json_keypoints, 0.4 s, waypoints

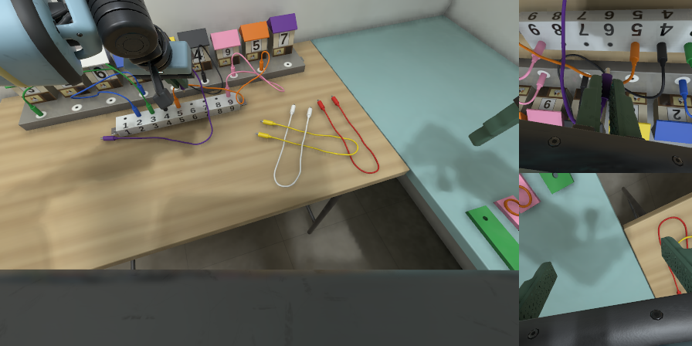R 428 -391 185, 8 1 -100, -7 100 0, 110. L 640 182 112, 51 0 -86, -2 100 -1, 10. Base. Head 0 60. Camera 213 0 442, 50 0 -87, 0 -100 0
{"right": {"points": [418.6, -392.0, 304.7, 432.5, -455.5, 184.7, 422.9, -325.9, 185.3]}, "left": {"points": [579.0, 182.3, 215.1, 639.8, 197.4, 111.7, 640.3, 167.6, 112.0]}, "base": [0.0, 0.0, 0.000], "head": [0.001, 1.052]}

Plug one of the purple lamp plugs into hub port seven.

{"right": {"points": [418.7, -392.2, 304.4, 432.6, -455.7, 184.4, 423.0, -326.0, 185.2]}, "left": {"points": [586.8, 129.5, 200.5, 655.4, 159.0, 106.0, 660.8, 139.8, 106.1]}, "base": [0.1, 0.0, 0.000], "head": [-0.002, 1.051]}
